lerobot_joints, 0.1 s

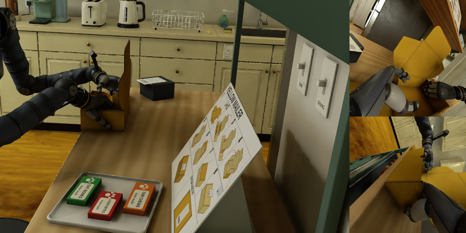R joints 37 35 -51 114 44 -53 -42, 534 -44 884, 64 2 -77, 2 100 5, 5, tips 15 39 124, 20 57 123, 4 59 123, -12 60 121, -27 63 109. L joints 2 26 4 104 97 -55 12, 502 168 939, -1 -97 -23, -99 4 -12, 60, tips 19 -9 124, 24 -84 125, 7 -84 125, -10 -41 65, -21 -39 59. Torso joints 677. Base. Camera 752 -1356 1425, 1 94 -35, 100 1 5
{"right_j1.pos": 37.1, "right_j2.pos": 34.9, "right_j3.pos": -51.2, "right_j4.pos": 113.7, "right_j5.pos": 43.6, "right_j6.pos": -53.0, "right_j7.pos": -42.0, "right_grip.pos": 5, "right_thumb_x.pos": 15.1, "right_thumb_y.pos": 38.6, "right_thumb_z.pos": 123.6, "right_index_x.pos": 20.2, "right_index_y.pos": 57.5, "right_index_z.pos": 122.5, "right_middle_x.pos": 4.4, "right_middle_y.pos": 58.8, "right_middle_z.pos": 123.2, "right_ring_x.pos": -12.1, "right_ring_y.pos": 59.8, "right_ring_z.pos": 121.0, "right_little_x.pos": -27.0, "right_little_y.pos": 63.0, "right_little_z.pos": 109.4, "left_j1.pos": 2.2, "left_j2.pos": 26.2, "left_j3.pos": 3.9, "left_j4.pos": 104.4, "left_j5.pos": 96.6, "left_j6.pos": -55.2, "left_j7.pos": 12.4, "left_grip.pos": 62, "left_thumb_x.pos": 18.9, "left_thumb_y.pos": -9.0, "left_thumb_z.pos": 124.4, "left_index_x.pos": 23.7, "left_index_y.pos": -83.7, "left_index_z.pos": 125.3, "left_middle_x.pos": 6.8, "left_middle_y.pos": -83.7, "left_middle_z.pos": 124.9, "left_ring_x.pos": -9.8, "left_ring_y.pos": -40.5, "left_ring_z.pos": 65.4, "left_little_x.pos": -21.3, "left_little_y.pos": -39.5, "left_little_z.pos": 58.9, "t1.pos": 676.9, "forward.pos": 0.0, "left.pos": 0.0, "turn_left.pos": 0.0}

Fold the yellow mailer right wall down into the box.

{"right_j1.pos": 36.2, "right_j2.pos": 35.5, "right_j3.pos": -51.0, "right_j4.pos": 113.8, "right_j5.pos": 43.1, "right_j6.pos": -50.3, "right_j7.pos": -43.2, "right_grip.pos": 0, "right_thumb_x.pos": 18.1, "right_thumb_y.pos": 62.6, "right_thumb_z.pos": 112.6, "right_index_x.pos": 20.2, "right_index_y.pos": 55.5, "right_index_z.pos": 121.5, "right_middle_x.pos": 4.5, "right_middle_y.pos": 56.4, "right_middle_z.pos": 122.0, "right_ring_x.pos": -12.0, "right_ring_y.pos": 58.2, "right_ring_z.pos": 120.5, "right_little_x.pos": -27.0, "right_little_y.pos": 63.0, "right_little_z.pos": 109.4, "left_j1.pos": 2.4, "left_j2.pos": 25.8, "left_j3.pos": 3.4, "left_j4.pos": 103.1, "left_j5.pos": 96.4, "left_j6.pos": -55.2, "left_j7.pos": 11.4, "left_grip.pos": 65, "left_thumb_x.pos": 14.7, "left_thumb_y.pos": -8.1, "left_thumb_z.pos": 124.3, "left_index_x.pos": 23.7, "left_index_y.pos": -85.2, "left_index_z.pos": 125.3, "left_middle_x.pos": 6.8, "left_middle_y.pos": -85.2, "left_middle_z.pos": 124.9, "left_ring_x.pos": -9.8, "left_ring_y.pos": -40.5, "left_ring_z.pos": 65.6, "left_little_x.pos": -21.1, "left_little_y.pos": -39.5, "left_little_z.pos": 59.2, "t1.pos": 676.7, "forward.pos": 0.0, "left.pos": 0.0, "turn_left.pos": 0.0}
